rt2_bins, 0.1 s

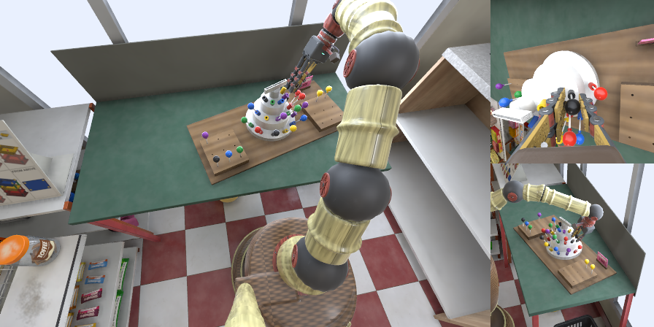R 672 -89 157, -17 45 -87, 25 -84 -48, 24. Camera 43 182 722, 46 -5 -88, -11 -99 0

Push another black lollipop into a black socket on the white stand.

0 128 128 128 128 128 128 189
